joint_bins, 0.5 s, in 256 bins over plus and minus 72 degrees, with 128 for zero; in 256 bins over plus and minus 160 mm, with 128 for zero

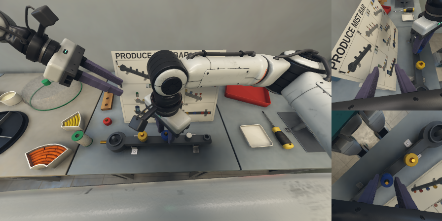R joints 85 16 -82 119 88 -98 153, 309 -14 98, 0 0 -100, 78 63 0, 43. L joints 80 64 -65 111 -67 71 -33, 447 147 212, 13 -65 -75, -98 -19 0, 46. Torso joints 368. Base. Head -3 54. Camera 143 -4 477, 59 -3 -81, -5 -100 0

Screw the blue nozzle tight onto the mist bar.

128 128 127 128 128 128 22 86 128 128 128 128 128 128 128 91 128 128 128 128 128 128
